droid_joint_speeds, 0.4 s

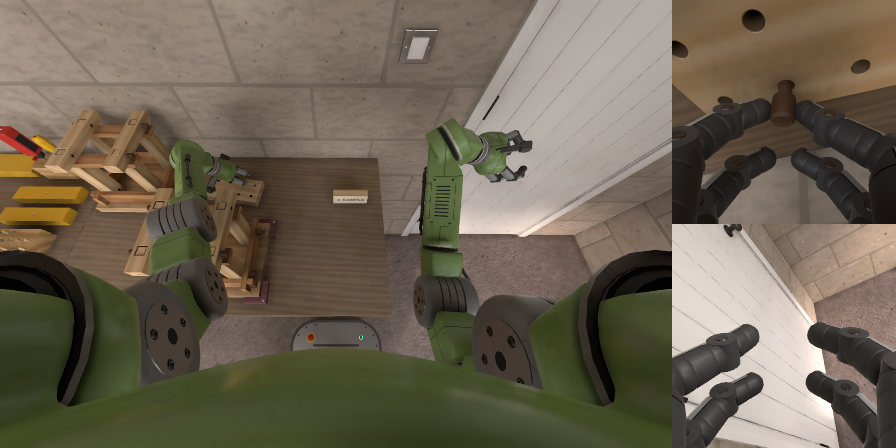R joints 4 -20 70 70 -25 -107 -146, 513 -441 350, 22 -88 -43, -87 3 -50, 30, tips 18 -23 147, 18 23 146, -18 23 147, -18 -23 146. L joints 24 32 28 18 47 -74 -133, 686 360 66, 42 -24 -87, 50 86 1, 13, tips 18 14 147, 18 -16 147, -18 -13 147, -18 13 147. Torso joints 794. Base. Head 0 63. Camera 97 1 820, 45 0 -89, 0 -100 0

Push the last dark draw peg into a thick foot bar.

[0.00, 0.00, 0.00, 0.00, 0.00, 0.00, 0.00, 0.76, 0.000, 0.000, 0.000, 0.000, 0.000, 0.000, 0.000, 0.000, 0.000, 0.000, 0.000, 0.000, 0.00, -0.05, 0.09, 0.01, 0.01, -0.06, 0.05, 1.00, 0.000, -0.031, -0.013, 0.000, 0.044, -0.019, 0.000, 0.046, -0.021, 0.000, -0.046, -0.018, 0.000, 0.000, 0.000, 0.000, 0.00, 0.00]
